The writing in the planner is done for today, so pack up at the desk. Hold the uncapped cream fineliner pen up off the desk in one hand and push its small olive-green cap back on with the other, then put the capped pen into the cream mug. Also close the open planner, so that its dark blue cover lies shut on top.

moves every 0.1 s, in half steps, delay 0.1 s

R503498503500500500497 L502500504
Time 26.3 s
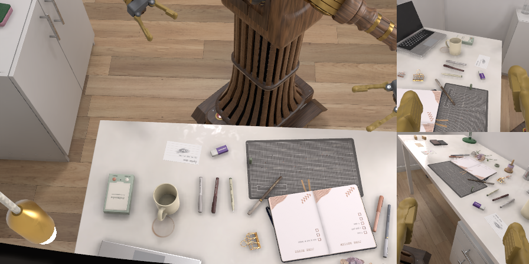C562 R460795504569535437431508428100e455718582 L599779414408536484473471592100e661802486

R502504495503502492500 L494506501500496500500
R500516485509504481497 L477518497501490497495
R499528472515508469500 L453534493503480492500
R496534467520510461497 L432550489503472488497
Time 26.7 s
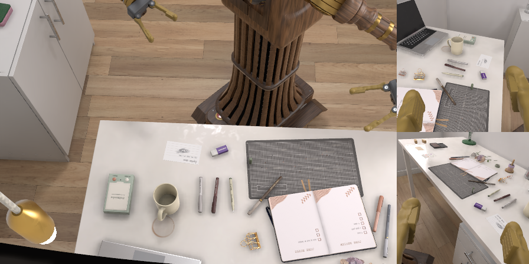C562 R460797502571532437431516430094e453721579 L596782413409538480468470590095e661803488

R496532467518510461500 L427556489503470488500e504492498
R499526472516508467500 L435550492502474490500e503488492
R501520478512506473500 L447540495501478493500e500488485
R501516482510506478500 L456534495501480493500e510468483
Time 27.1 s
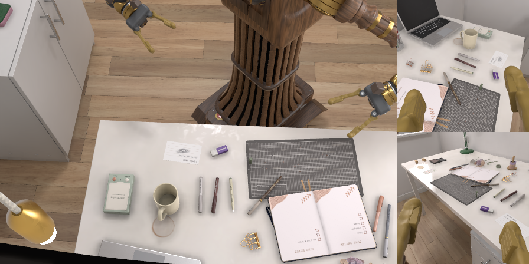C562 R459802497574524437433536435091e450729573 L585790411416544468453472584092e662803491

R500516485509506481497 L461530496501480493497e531416486
R501514487508506483500 L466526498502484495500e544360485
R500510489507504486500 L471522498503486497500e544318480
R500510491505504487500e492542477 L475520498501488497500e525304467
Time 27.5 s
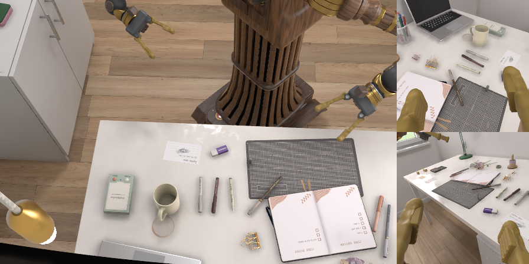C562 R459805494574519436435546439088e448734571 L579795411421547460444473578089e669787494

R500508491506504489500 L475520498501490497500e504306455
R500510491506504489500 L479520496500490496500e483318442
R500508491506504489500 L481520496500490496500e463330431
R501508493506504489500 L483520497500488496500e450348428
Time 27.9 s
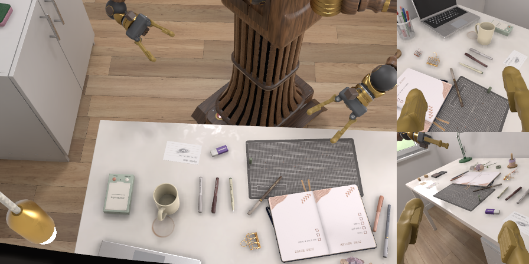C562 R458806492574516435438552442088e448737569 L574798410425550456439474575089e670759491

R501510493506504489497 L481520497500488496497e434354420
R500510491505504487500 L477520497500486496500
R501510488506504484500 L472522495500486496500
R501512487508504483500 L469526494502486495500
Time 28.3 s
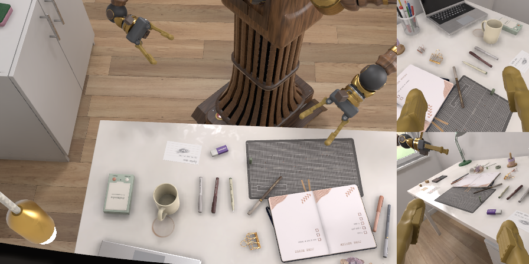C562 R458808490574513434440558445085e447740568 L570801409430552451433475570089e661737484

R501512487508504483500 L467528495502486495500e378402397
R501514487508504483497 L467530495502486495493e379428401
R498518481510506478500 L456538494501480493500e367446393
R498524475514508472500 L441548491502474490500e350466380
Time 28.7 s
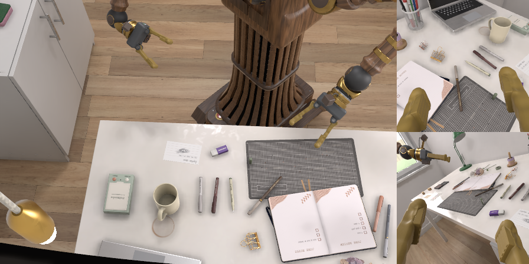C562 R458811488573508433446567449082e446745566 L563806408436554446426476563082e645722472

R498524475513506470500 L442552493503474488500e369492388
R499516483 L463540497502482490500e423520416
R502506495504502489500 Le480538450
R505498502 L504504505e514546472
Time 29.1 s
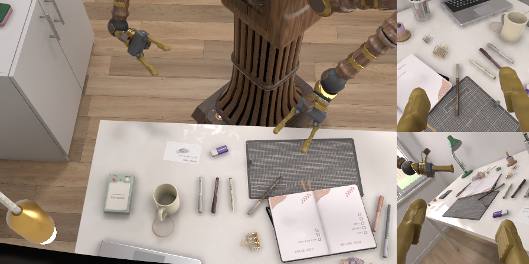C562 R457814484573503431454576454082e446751563 L554813407445558440418479554082e633722460

Le524548480
Le525550482
Le525552482
L508498503e522554481
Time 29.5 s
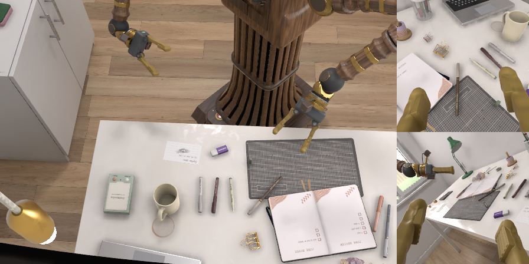C562 R457814484572503431454576455082e446751563 L555813407445558440418479554082e640729461

L508498503e521556482
Le518558481
Le518562481
L506500504e515564480
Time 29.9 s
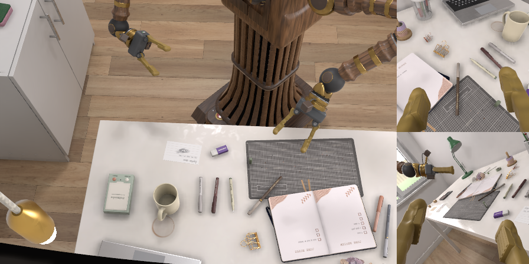C562 R457814484572503431454576455082e446751563 L555813407445558440418479554082e646736462

Le515566480
L503500503e513568479
Le508570479
Le508570479
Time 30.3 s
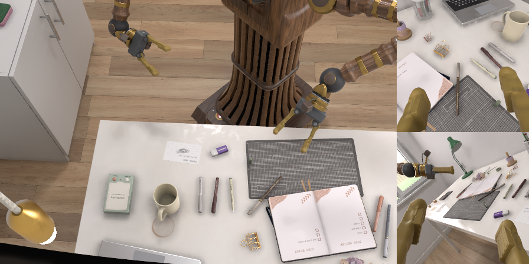C562 R457814484572503431454576455082e446751563 L555813407445558440418479554082e651744463

L502500504e505570478
Le503570477
Le498568477
Le497566477
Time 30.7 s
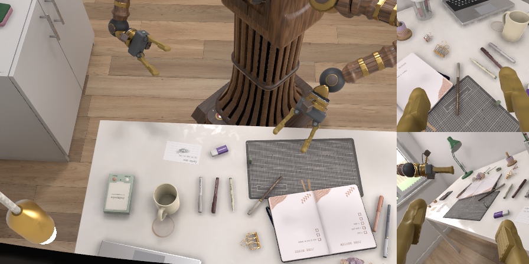C562 R457814484572503431454576455082e446751563 L555813407445558440418479554082e654751464

Le495564478
Le492562477
Le489558476
Le489554476
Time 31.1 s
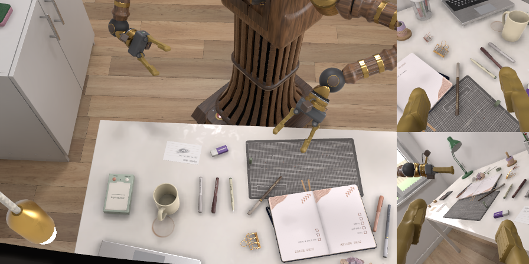C562 R457814484572503431454576455082e446751564 L555813407445558440418479554082e657759465

R501504497504502494497 L488510499501494497497
R499516483511506480500 L458534495501482493500
R498528470516508467497 L428556490504470489496
R495536463519510459500 L409570488504462485500
